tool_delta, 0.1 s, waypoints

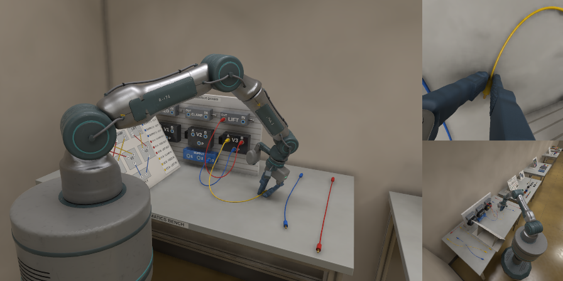R 222 582 1130, -23 95 22, -68 -32 66, 11. Base. Camera 593, 1 31 95, 100 -3 0

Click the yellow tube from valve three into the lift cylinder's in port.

R500500502500500499497 B500500500
